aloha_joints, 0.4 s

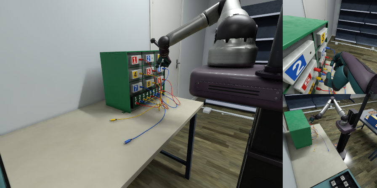R joints 75 64 70 111 57 -70 -28, 536 -289 293, 52 -6 -85, -5 -100 4, 11, tips 17 28 107, 18 66 108, 6 44 74, -10 40 66, -22 40 59. Torso joints 866. Base. Camera -9 576 418, 61 -73 -31, -77 -63 -3
[1.309, 1.112, 1.218, 1.943, 0.987, -1.225, -0.486, 0.12, 0.017, 0.028, 0.107, 0.018, 0.066, 0.108, 0.006, 0.044, 0.074, -0.010, 0.040, 0.066, -0.022, 0.040, 0.059, 0.866, 0.000, 0.000, 0.000]

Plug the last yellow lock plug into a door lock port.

[1.426, 0.983, 1.370, 2.283, 1.025, -1.257, -0.403, 0.12, 0.017, 0.028, 0.107, 0.018, 0.066, 0.108, 0.006, 0.044, 0.074, -0.010, 0.040, 0.066, -0.021, 0.039, 0.060, 0.866, 0.000, 0.000, 0.000]
